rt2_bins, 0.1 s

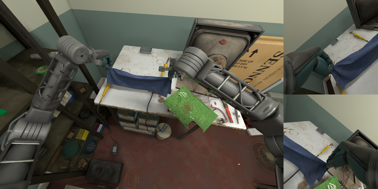R 636 -88 937, 13 -1 -99, 99 0 13, 0, tips 16 41 126, 23 53 126, 4 46 125, -12 47 122. L 652 256 938, 14 0 -99, -97 19 -14, 0, tips 14 -48 120, 22 -57 125, 4 -57 125, -13 -50 122. Base. Head 8 55. Camera 231 10 1319, 57 8 -82, 14 -99 0

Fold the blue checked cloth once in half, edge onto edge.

0 128 127 122 128 128 128 255 128 128 128 128 128 128 128 128 128 128 128 128 126 128 119 128 128 128 255 128 128 128 128 128 128 128 128 128 128 128 128 128 128 128 128 128
